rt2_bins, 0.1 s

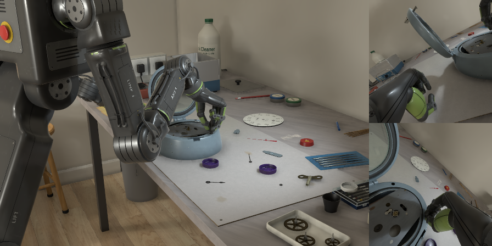R 433 -228 83, -1 0 -100, 93 -38 -1, 0, tips 16 43 122, 23 53 124, 6 52 122, -10 40 60, -21 40 54. L 450 79 26, 22 -29 -93, -91 29 -31, 3, tips 17 -34 107, 18 -60 107, 6 -43 74, -10 -40 66, -21 -39 59. Base. Camera -620 -997 554, 73 60 -33, 62 -78 -4

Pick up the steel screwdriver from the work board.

0 128 128 129 128 128 128 192 128 126 128 127 129 127 128 130 128 128 128 128 128 128 128 128 128 128 128 128 128 247 128 128 128 128 128 128 128 128 128 128 128 128 128 128 128 128 128 128
